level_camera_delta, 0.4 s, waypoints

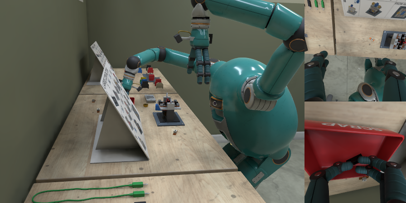R -158 430 1192, -29 93 -23, 22 -17 -96, 7, tips 0 -14 129, 12 13 130, -12 7 130. L 151 168 798, 0 100 0, -14 0 99, 126, tips 0 75 145, 12 -74 147, -12 -74 147. Base. Camera 443, 1 32 95, 100 -3 0

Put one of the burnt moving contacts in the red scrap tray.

R500499500500499500501t500499500i500501500m500501500 B500500500
